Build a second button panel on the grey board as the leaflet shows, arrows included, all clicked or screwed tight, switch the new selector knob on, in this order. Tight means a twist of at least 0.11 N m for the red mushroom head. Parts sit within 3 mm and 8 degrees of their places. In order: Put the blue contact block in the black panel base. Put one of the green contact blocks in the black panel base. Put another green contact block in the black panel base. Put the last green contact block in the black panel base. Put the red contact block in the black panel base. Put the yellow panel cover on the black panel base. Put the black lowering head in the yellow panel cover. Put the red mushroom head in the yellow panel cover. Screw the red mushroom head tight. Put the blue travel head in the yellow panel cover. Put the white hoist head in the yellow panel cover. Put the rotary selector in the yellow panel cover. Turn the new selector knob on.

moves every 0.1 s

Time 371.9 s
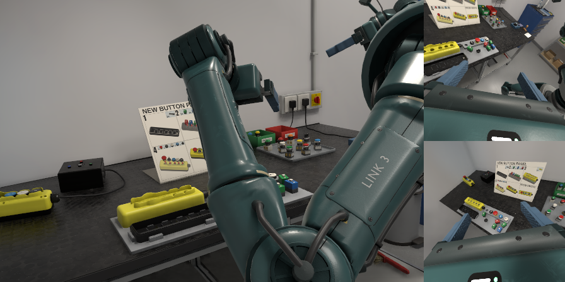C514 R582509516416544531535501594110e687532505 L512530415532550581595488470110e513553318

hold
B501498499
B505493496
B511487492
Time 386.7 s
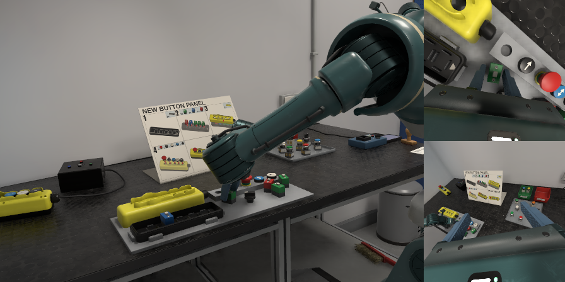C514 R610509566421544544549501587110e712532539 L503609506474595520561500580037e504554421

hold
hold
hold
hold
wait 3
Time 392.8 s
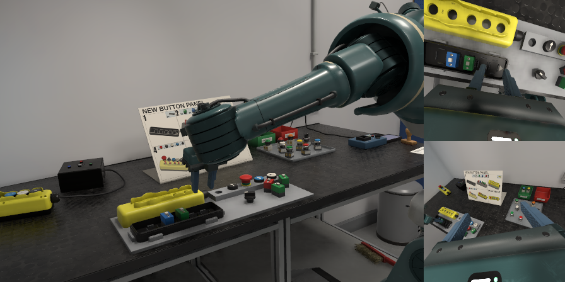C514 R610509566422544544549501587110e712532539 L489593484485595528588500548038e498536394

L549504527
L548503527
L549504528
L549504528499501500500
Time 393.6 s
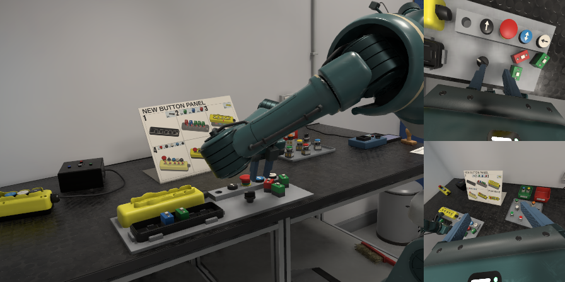C514 R610509566422544544549501587110e712532539 L530596506485595527588500548038e504553425

L537509521
L525512514500500499500
L513509506
L505504502
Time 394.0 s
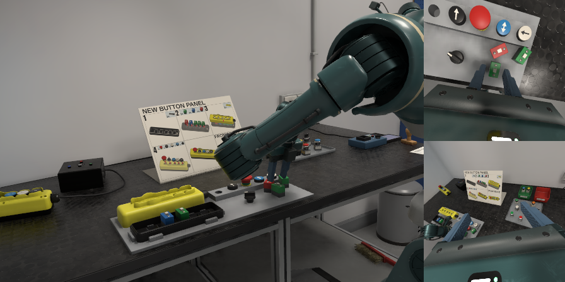C514 R610509566422544544549501587110e712532539 L542600513485595527588500548038e510558435

L500501500500500500500
hold
hold
hold
L500509500
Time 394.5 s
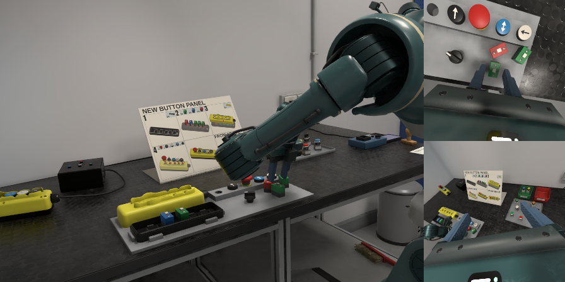C514 R610509566421544544549501587110e712532539 L542600513485595527588500548038e510558435

L500518500
L501522500
L501519500
L501512500
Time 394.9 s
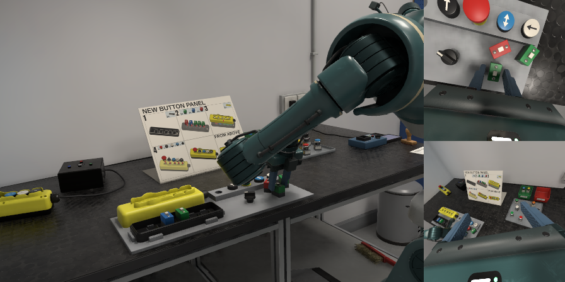C514 R610509566421544544549501587110e712532539 L542608513485595527588500548038e511561434

L500504500
hold
L500500500499500500474
L500500500
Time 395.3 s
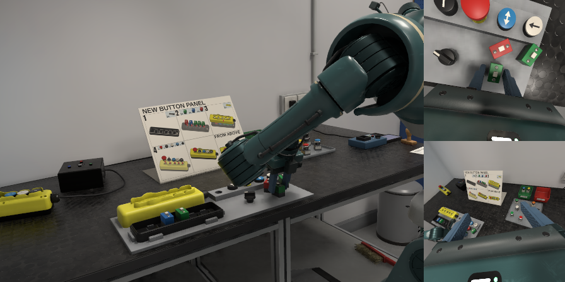C514 R610509566421544544549501587110e712532539 L542609513485595526588500548037e511561434

L500500500500500500500
hold
hold
hold
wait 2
